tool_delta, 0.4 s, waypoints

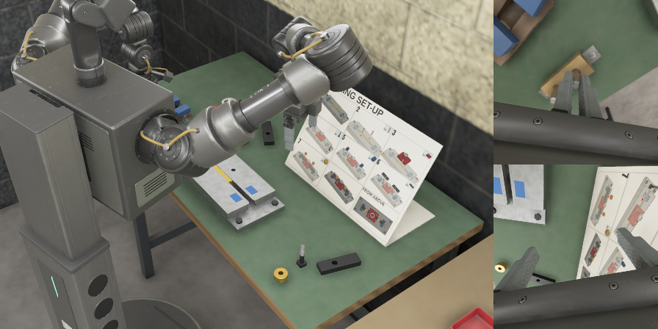R 127 969 1295, 0 100 0, 55 0 83, 110. L -327 1111 1604, 0 100 0, -34 0 -94, 10. Base. Camera 1163, -1 64 77, 100 1 0

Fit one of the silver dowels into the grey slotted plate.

R500500500 L512508450500500501491 B500500500
